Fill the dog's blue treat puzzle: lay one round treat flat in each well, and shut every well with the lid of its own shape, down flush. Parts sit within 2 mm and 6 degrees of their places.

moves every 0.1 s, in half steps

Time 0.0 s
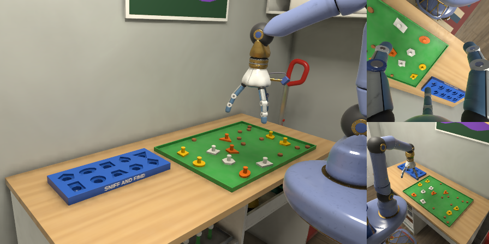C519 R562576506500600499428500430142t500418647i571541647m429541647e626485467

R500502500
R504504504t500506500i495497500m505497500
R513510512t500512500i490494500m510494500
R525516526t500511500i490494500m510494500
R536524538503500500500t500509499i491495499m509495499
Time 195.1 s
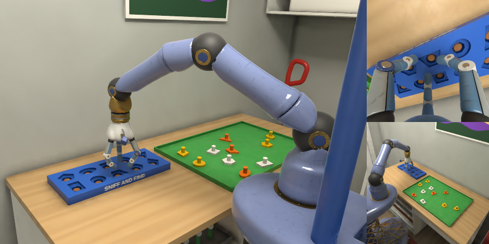C519 R456620495500600500402500521044t500468646i525514646m475514646e517524456

R582500579500498497500t500500501i502501501m498501501
R581500578
R581502578e530478532
R582502579500498500500e530482535
R582500579
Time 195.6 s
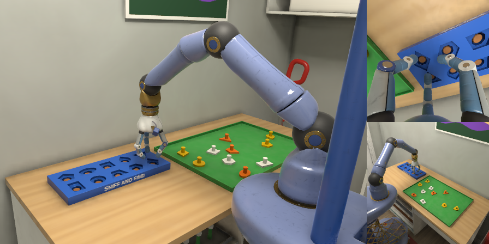C519 R475620514500600500402500519046t500469647i526515647m474515646e525517466

R582500579500498497500
R582502579500498497500
R581502578500498500500
R581500578500498500500
R581502578
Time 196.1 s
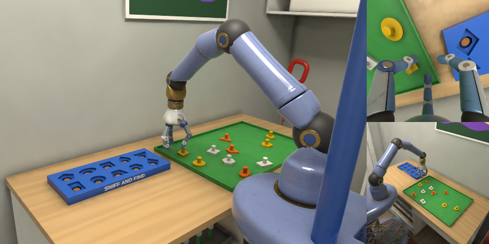C519 R499620537500600500401500517046t500469647i526515647m474515646e535515478

R582502579501498499500
R582502579
R582502579500498500500e529514542
R582502579500498500500
R581502578
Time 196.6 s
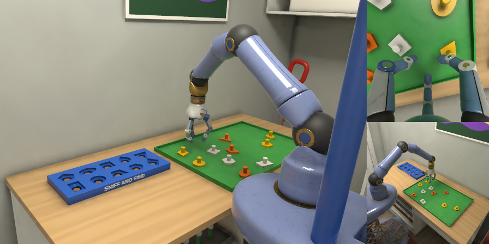C519 R518620556500600500401500516046t500469647i526515647m474515646e543518490

R581502578501498499500
R581502578
R581502578500498500500
R581502578
R581504578
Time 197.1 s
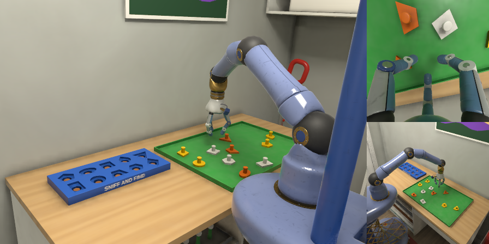C519 R542620579500600499401501514046t500469647i526515647m474515646e554527504

R573504571503498500500
R563506561
R550510549
R537514536500498500500
R522516521
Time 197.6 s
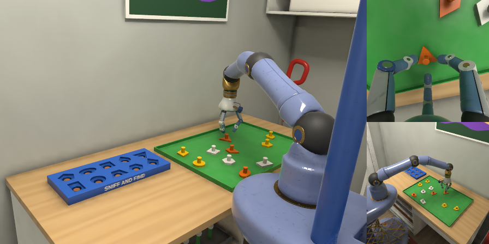C519 R556622592500600499401500512046t500469647i526515647m474515646e564540514

R509516508
R501512501
hold
hold
hold
R499512501t500507500i495497500m504498500
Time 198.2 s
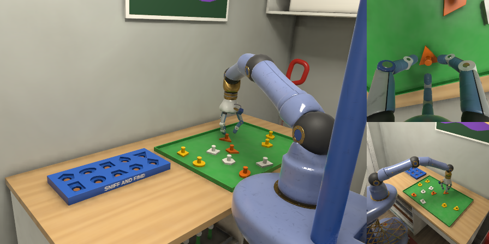C519 R557624593500600500401500512046t500469647i526515647m474515646e565542515

R497522503501500501500t500512500i490495500m509495500
R499528501t500513500i489494500m510494500
R500526500t500513500i489494500m510494500
R500520500t500506500i495497500m510494500
R500514500t500506500i495497500m505497500
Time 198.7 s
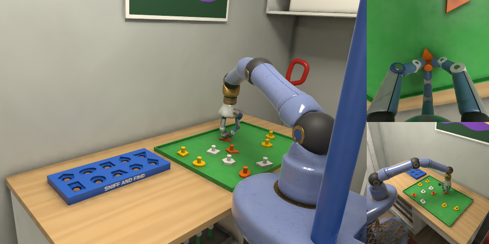C519 R556629593500600500401500512015t500485647i514508647m486508647e565544515

R500510500t500502499i498499499m501500499
Rt500505497i495497497m503498497
Rt500507496i491495495m508496495
R499502499t500508497i491494495m509495496
Rt500507497i491494495
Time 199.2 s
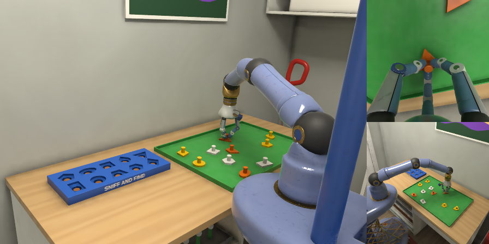C519 R556630593500600500401500512011t500488646i512507646m488507646e565545516

hold
Rt500505497i493495496m506496497
Rm506497497
hold
Rt500505498
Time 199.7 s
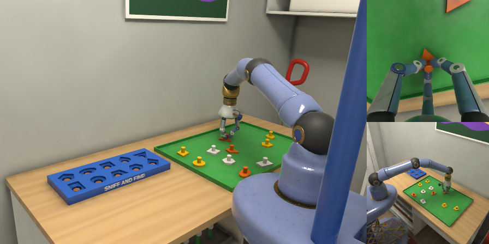C519 R556630593500600500401500512011t500488646i512507646m488507646e564545516

R500500500
R500490500
R499478499
R490464493
R476454485
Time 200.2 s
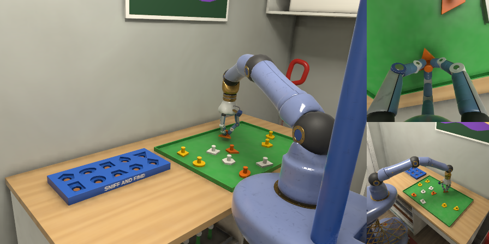C519 R555624592500600500401500512011t500488646i512507646m488507646e564542514

R451456470499498499500
R431468456
R417482445500496500500e450454460
R410492441500496500500e447460457
R408498439500496500500e450470460
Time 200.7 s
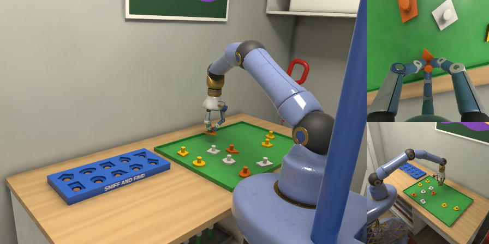C519 R535617579500600501400500509011t500488646i512507646m488507646e554530505

R407502441
R407502441499496501500
R407502438t500506497i492496496m507496496
R408502439500496500500
R407502438500496500500
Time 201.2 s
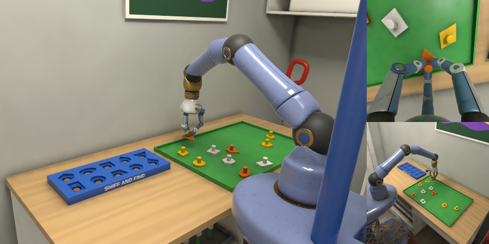C519 R513618565500600501400500506011t500488646i512507646m489507646e542526495

R406502440499496499500t500505498i493496497m506497497
R407502441497496500500
R407502438499496501500
R407502438500496503500
R408502439500496500500
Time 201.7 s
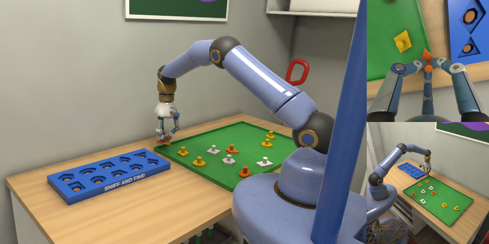C519 R485618547500600500400500503011t500488646i512507646m488507646e532527487

R410504441500496500500
R418508446500496500500
R427512452
R446520464499498501500
R461522477
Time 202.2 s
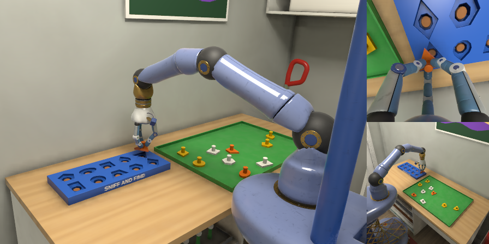C519 R466620535501600500400501500011t500488646i512507646m489507646e522534481

R479522488
R493520493
R500512500501498501500
hold
R500502500
hold
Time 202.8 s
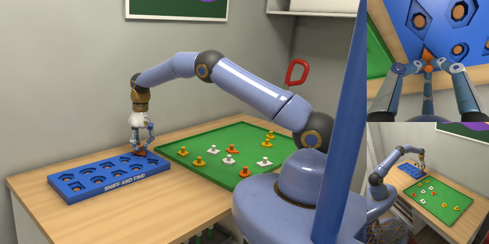C519 R464623534500600500400500499011t500488646i512507646m489507646e521537481

hold
hold
R504504499500502500500
R506504497500504500500
R506504494500504500500
R504506496500504500500e496494490
